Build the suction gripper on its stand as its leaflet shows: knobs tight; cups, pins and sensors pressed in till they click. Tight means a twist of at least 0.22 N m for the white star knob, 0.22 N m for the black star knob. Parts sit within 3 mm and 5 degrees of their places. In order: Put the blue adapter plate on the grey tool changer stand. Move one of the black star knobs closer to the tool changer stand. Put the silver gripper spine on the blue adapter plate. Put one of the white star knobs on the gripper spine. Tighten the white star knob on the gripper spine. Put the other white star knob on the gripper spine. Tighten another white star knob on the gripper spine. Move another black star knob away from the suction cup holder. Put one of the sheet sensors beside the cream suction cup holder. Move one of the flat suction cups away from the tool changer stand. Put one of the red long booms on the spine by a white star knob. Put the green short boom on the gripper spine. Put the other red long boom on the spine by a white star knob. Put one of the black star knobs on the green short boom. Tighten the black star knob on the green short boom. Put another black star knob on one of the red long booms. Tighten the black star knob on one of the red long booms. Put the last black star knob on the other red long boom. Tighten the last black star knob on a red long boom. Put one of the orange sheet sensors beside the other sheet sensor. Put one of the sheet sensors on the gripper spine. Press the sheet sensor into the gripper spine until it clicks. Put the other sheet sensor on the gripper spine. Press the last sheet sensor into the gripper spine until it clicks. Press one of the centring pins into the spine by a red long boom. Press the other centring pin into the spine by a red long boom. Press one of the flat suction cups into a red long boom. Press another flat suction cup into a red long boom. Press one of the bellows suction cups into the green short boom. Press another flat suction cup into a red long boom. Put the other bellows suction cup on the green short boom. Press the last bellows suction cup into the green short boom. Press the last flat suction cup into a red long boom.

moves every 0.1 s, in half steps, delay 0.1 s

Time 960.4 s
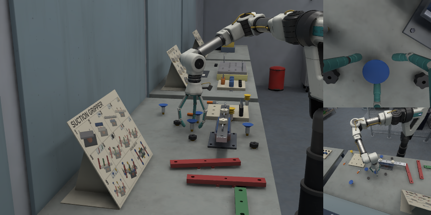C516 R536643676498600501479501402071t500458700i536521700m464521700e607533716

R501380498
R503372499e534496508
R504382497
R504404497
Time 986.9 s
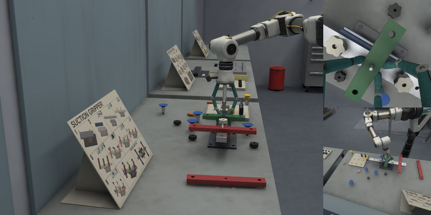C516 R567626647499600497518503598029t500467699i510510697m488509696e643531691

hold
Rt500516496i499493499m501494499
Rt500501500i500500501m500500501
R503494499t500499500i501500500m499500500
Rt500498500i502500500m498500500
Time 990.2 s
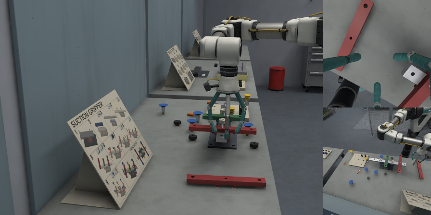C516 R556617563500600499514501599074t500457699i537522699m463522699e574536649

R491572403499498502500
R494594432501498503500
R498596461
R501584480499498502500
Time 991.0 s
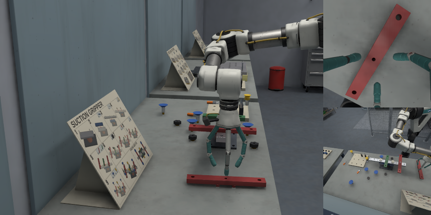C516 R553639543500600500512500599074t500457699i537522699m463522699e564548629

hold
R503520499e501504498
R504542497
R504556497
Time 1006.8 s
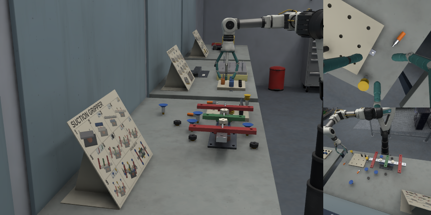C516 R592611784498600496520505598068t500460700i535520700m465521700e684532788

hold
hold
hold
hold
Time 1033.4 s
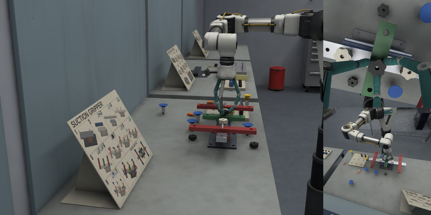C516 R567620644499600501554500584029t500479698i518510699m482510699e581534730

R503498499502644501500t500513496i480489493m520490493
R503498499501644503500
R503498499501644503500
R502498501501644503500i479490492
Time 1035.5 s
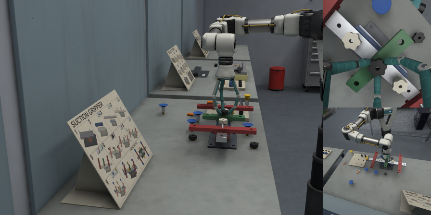C516 R567620644501600500507500400033t500478698i520512700m480512699e582537730

R504498497500392500500i503501500m498501500
R504498497501368498500t500498500i503502500m497501500
R503498499501360498500t500498501m497501500
R501498498501358498500t500497501i502501500e499494497
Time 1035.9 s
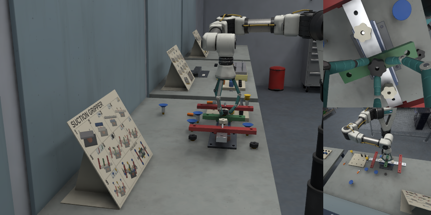C516 R567620644501600501554501416038t500475698i523513699m478513699e581536730

R501498498500356500500
R504498497500356500500
R504498497500356500500
R503498499500356500500
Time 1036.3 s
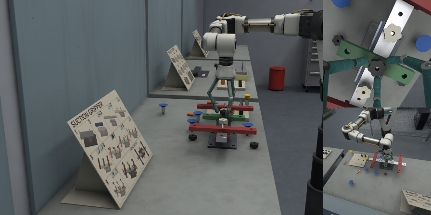C516 R567620644500600502598500482043t500472699i524514699m476514699e581535729

R503498499501356498500e502494505
R503498499501356498500
R503496499501356498500
R503498499500356500500
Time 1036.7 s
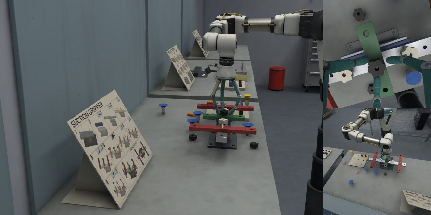C516 R567620644499600502580500561043t500472699i524514699m476514699e581534729

R503498499498356499500
R503498499498356499500e504496509
R503498499501356498500
R503498499501356498500
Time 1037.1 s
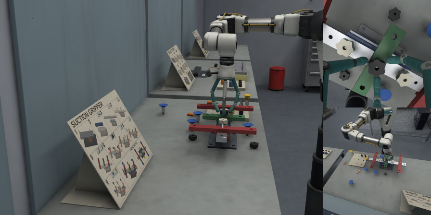C516 R567620644499600500509500600043t500472699i524514699m476514699e582534730

R504498497501358498500
R503498499500358500500
R503498499500356500500e503494508
R503498499500356500500
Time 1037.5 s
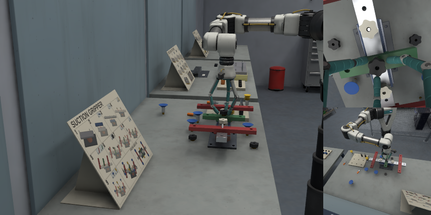C516 R567620644499600500433499574043t500472699i524514699m476514699e582534730

R502496496501356498500
R502496496501356498500
R502496496501356498500
R503498499501356498500e502498505
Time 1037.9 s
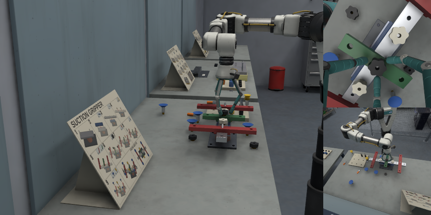C516 R567620644500600500400500501043t500472699i524514699m476514699e582533730

R503498499501382498500
R503498499500426500500
R503498499500466500500
R503498499
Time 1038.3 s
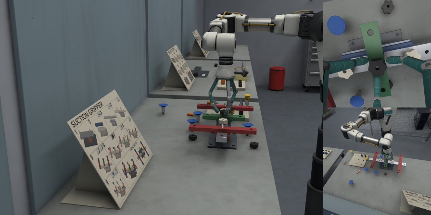C516 R567620644500600500423500436043t500472699i524514699m476514699e581533730

hold
hold
Rt500502500i498499500m502499500
R504498497500510500500t500507500i493496500m507496500
R503498499500546500500t500501500i498499500m502499500
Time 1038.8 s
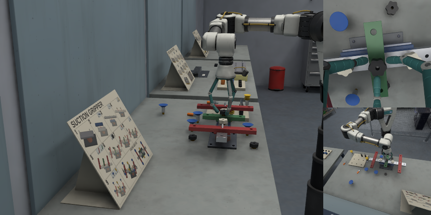C516 R567620644500600500426500433041t500473699i523513699m477513699e581533730

R503498499500586500500t500509498i489494497m511493497
R503498499499618502500t500503500i498499500m499500500
R503498499501632503500t500503501i501501501e503500508
R503498499501636503500t500505499i491496498m508494498
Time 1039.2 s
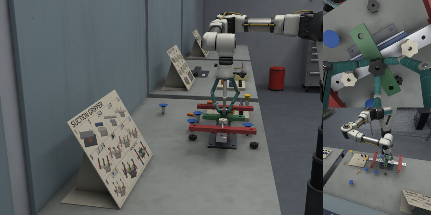C516 R567620644500600500403500475032t500478699i520510699m481512699e582534730

R501498498500638500500t500514495i478489492m521487492
R502500496499638502500t500521492i468484487m530483488
R501498498499640502500t500521492e502500505
R503498499501640503500i471486488m528486489
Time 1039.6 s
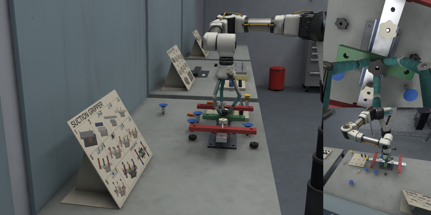C516 R567620644499600500414500551029t500479698i519510699m482510699e582534730

R503498499499640502500
R501498498499638502500
R501498498499638502500
R503498499500638500500e501500498
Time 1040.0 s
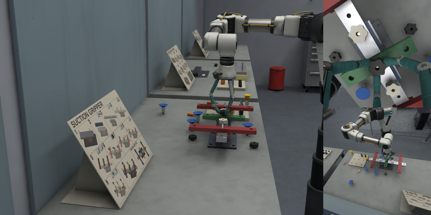C516 R567620644499600500477500597029t500480698i519510699m482510699e581534730

R503498499500640500500
R502498501502640501500
R502498501501640503500
R502498501501638503500i471485488m529486489e500502500
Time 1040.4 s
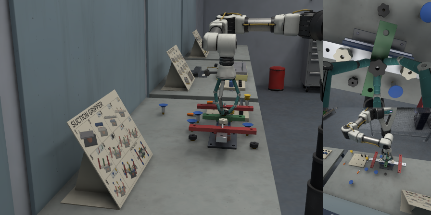C516 R567620643499600501554499584029t500480698i519510699m482510699e581534729

R502498501501638503500
R502498501501638503500
R502498501499638502500
R502498501499640502500e502502501
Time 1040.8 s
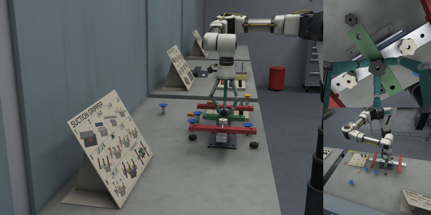C516 R567620643499600502598500521029t500480698i519510699m482511699e581535729

R504498502500632500500
R504498500502596501500
hold
Rt500519494i469488488m526483489
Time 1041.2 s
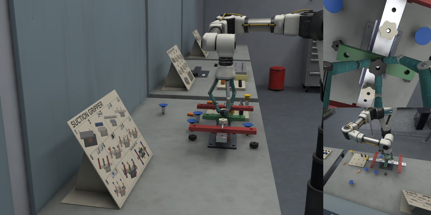C516 R567620643500600501589500455029t500480698i521508699m484513699e581535729

Ri467490488
hold
Rm524481489
R505498503500512500500i467491487
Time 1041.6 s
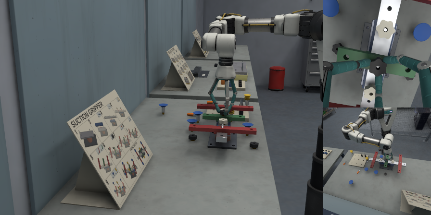C516 R567620643500600502587501451029t500480698i521508699m485513698e581535729

R505498503500530500500
R505498503500546500500
R506498501502556501500i466492487m524480489
R506498501502560501500
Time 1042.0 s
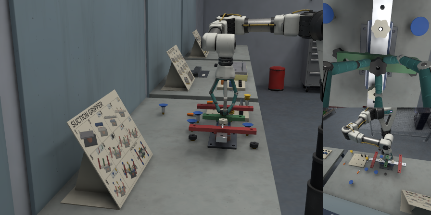C516 R567620643500600501578500437029t500480698i521508699m484513699e581535729

R506498501502560501500
R506498501500550500500i465494487m523478489
R508498502500532500500
Ri462496487m520475489
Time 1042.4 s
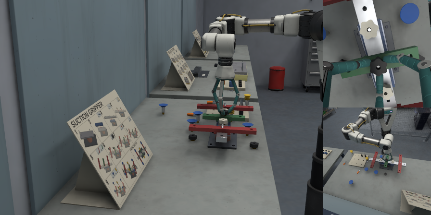C516 R566620644500600501556501417030t500480698i523507699m486515698e581536729

R509498500
Rt501518494i461498487m519474489
hold
Rt501514496i472492491m515480493
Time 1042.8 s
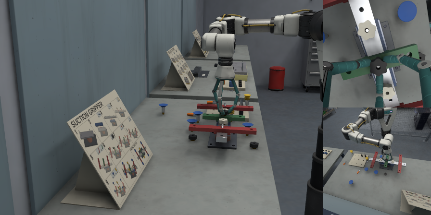C516 R566620644500600501553501415030t500480698i522507699m486514698e581536730

R509496500t500505499i490499498m505493498
Rt500499500i501500500m500501500
Rt500499500i501501500m499501500
R507496499t500499500i501502500m499501500
Rt500499500i502502500m499500500
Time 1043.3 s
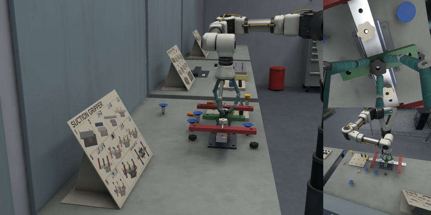C516 R567620644500600501552501415035t500477699i523507699m483517699e581536730

Rt500498499i503502500m498500499
Rt500498499
hold
R504482497500498500500t500495501i503503500m494502501
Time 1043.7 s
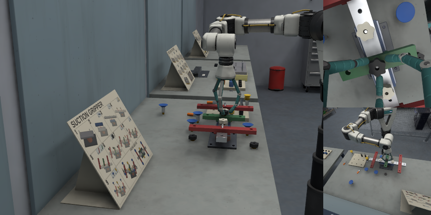C516 R567620644500600501552501414040t500475698i526510699m481517698e581536729

R505456498500494500500t500494501i503505500m492501501
R513438491500474500500t500494501i502506500m492500501
R524440483500444500500
R535458475501418498500m497499500e494476486
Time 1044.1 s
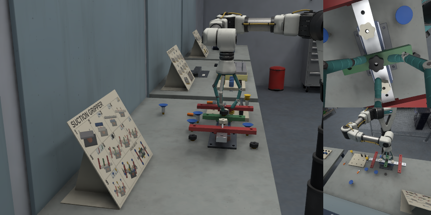C516 R568614643500600501558501419051t500468699i529515699m473517699e581534730

R540478471501404498500t500499500i500501500
R542494470501398498500
R542504470500396500500
R541510472500396500500
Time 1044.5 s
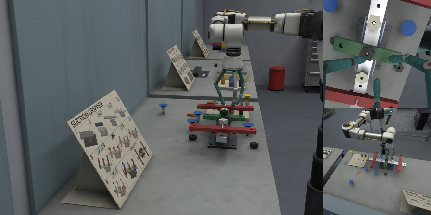C516 R574610639500600502592500461053t500467699i529516699m471516699e580531726

R543510473500396500500
R543510473500396500500
R544510471500396500500e493502478
R542510470501396498500e491502473
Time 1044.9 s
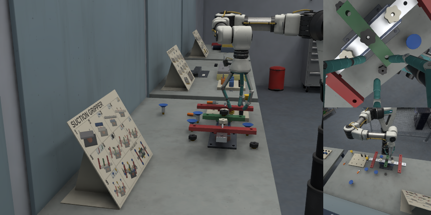C516 R581612634499600502598500520053t500467699i529516699m471516699e578532722

R542510470501398498500e492502476
R541512472501398498500e493508474
R541510472500398500500e493502478
R543516473500396500500
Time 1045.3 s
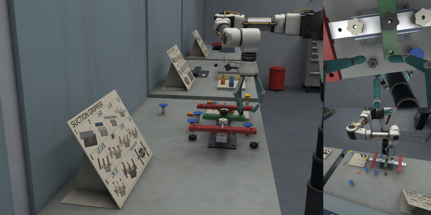C516 R587614630499600502570500572053t500467699i529516699m471516699e577532716

R543518473500396500500
R541532472501400498500
R538554474501406498500
R531578480501426498500
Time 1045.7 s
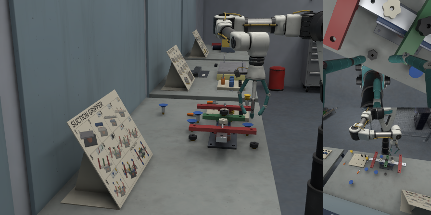C516 R594618625498600501518499598053t500467699i529516699m471516699e575534710

R520596488498456499500
R510596494498480499500
R505586498e504542500
R503560499
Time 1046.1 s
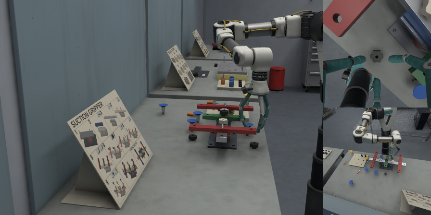C516 R597634623499600501492499600053t500467699i529516699m471517699e575542706

hold
R503512499
R503502499
hold
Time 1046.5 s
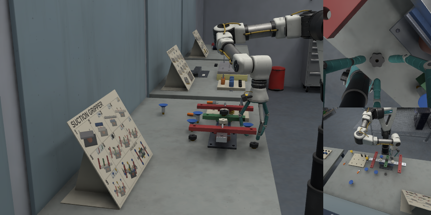C516 R597640623499600501491499600053t500467699i529516699m471517699e575545706

hold
R501520498
R499542497
R501556498
R501552498
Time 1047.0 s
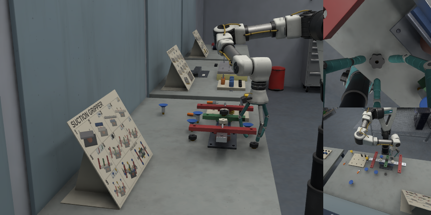C516 R596643623499600501491499600053t500467699i529516699m471517699e576547705

R502534496
hold
R501504498
hold
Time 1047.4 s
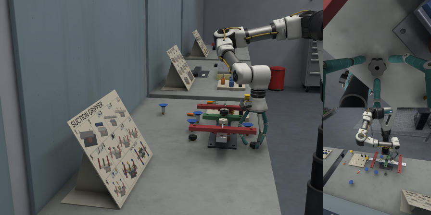C516 R596650623499600501491499600053t500467699i529516699m471517699e576551705

hold
hold
Rt500504500i495497500m504498500
Rt500510500i491495500m509495500
Rt500511500i490494500m510494500
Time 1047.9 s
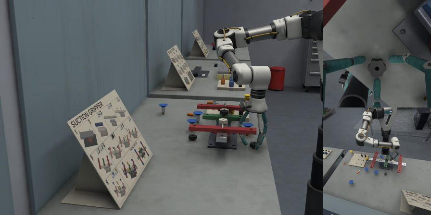C516 R596650623499600501491499600052t500468699i528516699m472516699e576551705

Rt500511500i491495500m510494500
Rt500504499i493496498m507496498
Rt500519493i474485489m525486489
Rt500536484i455474474m545474475
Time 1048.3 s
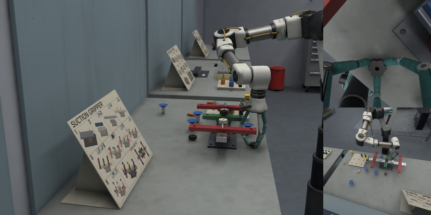C516 R596650623499600500491499600030t500479699i519511700m481511700e576551705

Rt500545478i445469464m554469465
R503486499t500543479i445468464
R503466499m553468465
R503452499t500540481
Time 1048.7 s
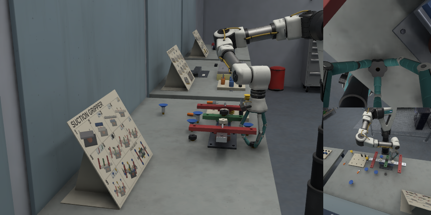C516 R596650623499600501491499600026t500482697i517511698m483511698e576551705

R503448499
R504458497
hold
hold
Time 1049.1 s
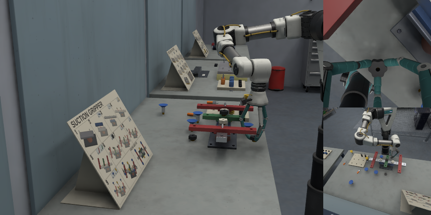C516 R596642623499600500491500600026t500482697i517511698m483511698e576547706

R503496499
hold
hold
R503480499500478500500
R499460497498456499500
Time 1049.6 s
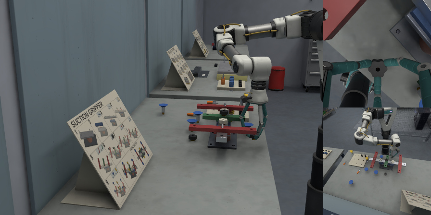C516 R596641623499600501491499600026t500482697i517511698m483511698e576546706

R491440495497428501500
R482432491497412501500
R471432487499400502500
R460436482499396502500e498454504
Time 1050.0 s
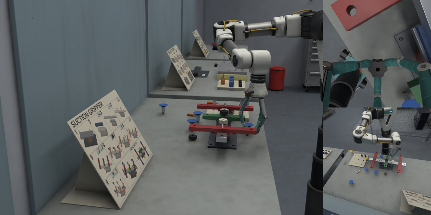C516 R595633623499600499459500591026t500482697i517511698m483511698e575541707

R448444478500394500500e498462504
R440450476500394500500e499468497
R433458473499394502500e499480497
R427462472498394504500e499484493
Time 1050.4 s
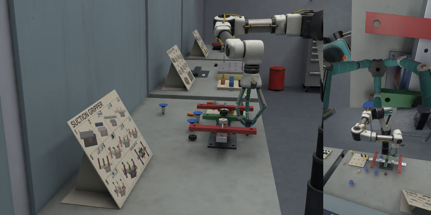C516 R587624619499600498414500552026t500482697i517511698m483511698e575534707

R422466469498394504500e498488490
R420466468498394504500e497488483
R420468468498394504500
R422470467498394504500
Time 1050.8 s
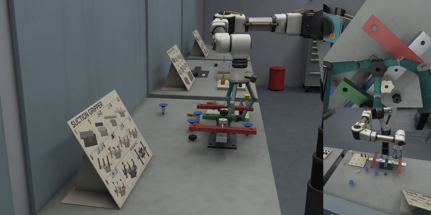C516 R574618615499600497400499493026t500482697i517511698m483511698e575532704

R424474468497396505500t500540482i445467463m554467464
R431480472499400506500
R450492479500416504500
R469502486500436504500
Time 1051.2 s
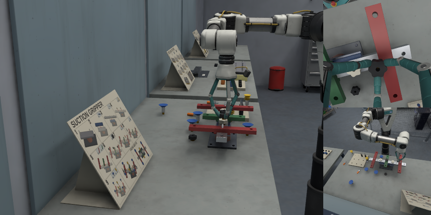C516 R561614609500600496421497438026t500482697i517511698m483511698e574531700

R486506493499462502500
R496502495499482502500
hold
hold
